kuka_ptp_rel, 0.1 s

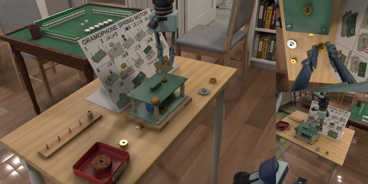R joints 27 29 1 93 -1 58 -121, 493 -235 139, 0 -1 -100, 100 10 -1, 25. Torso joints 282. Camera 189 698 611, 36 -77 -53, -92 -37 -10

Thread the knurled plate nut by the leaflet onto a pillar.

PTP_REL {A1 0.75, A2 -0.31, A3 2.76, A4 0.33, A5 -1.43, A6 0.16, A7 -9.14}
GRIP(16.2)
